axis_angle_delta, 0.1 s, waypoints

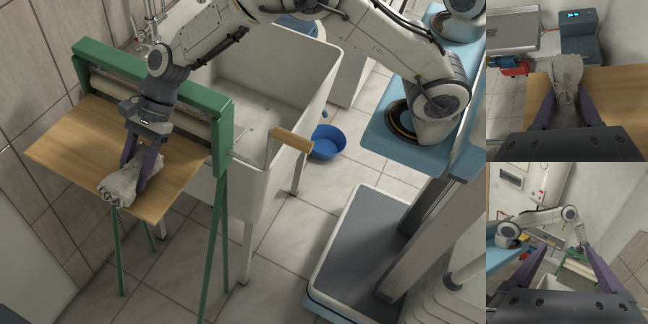R 596 -65 792, -16 98 -7, 93 17 32, 80. L 730 569 465, 1 67 -75, 100 0 1, 36. Camera 326 888 1185, 26 -53 -81, -87 -49 3

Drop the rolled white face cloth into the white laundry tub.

right position: 0.0 0.0 0.1
left position: -0.1 0.0 -0.1; rotation: -0.60 0.80 0.00 0.1; gripper: 3.4
